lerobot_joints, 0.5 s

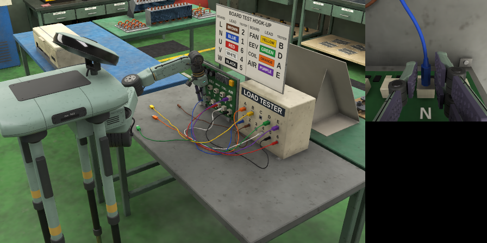R joints -58 101 79 71 -94 -93 -14, 836 220 939, 19 0 -98, 1 100 0, 22. Torso joints 600. Base. Camera -328 -1395 1900, 47 74 -49, 84 -54 -2
{"j1.pos": -57.9, "j2.pos": 100.6, "j3.pos": 79.0, "j4.pos": 71.5, "j5.pos": -94.0, "j6.pos": -92.9, "j7.pos": -14.4, "grip.pos": 18, "t1.pos": 600.0, "forward.pos": 0.0, "left.pos": 0.0, "turn_left.pos": 0.0}

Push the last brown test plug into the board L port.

{"j1.pos": -62.0, "j2.pos": 102.8, "j3.pos": 78.5, "j4.pos": 77.6, "j5.pos": -95.8, "j6.pos": -93.5, "j7.pos": -23.7, "grip.pos": 25, "t1.pos": 600.1, "forward.pos": 0.0, "left.pos": 0.0, "turn_left.pos": 0.0}
